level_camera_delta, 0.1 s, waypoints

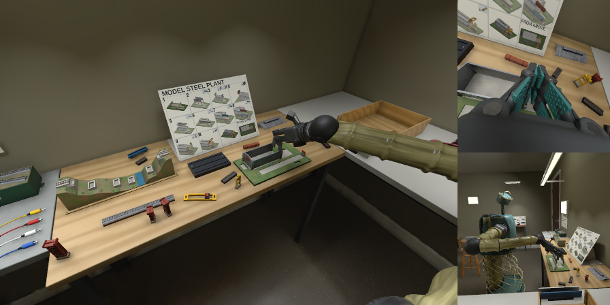R 204 466 717, -40 57 72, 88 0 48, 2. Base. Head -22 38. Camera 573, 0 61 79, 100 0 0

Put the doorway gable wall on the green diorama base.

R500506498500500500498 B500500500 E502500
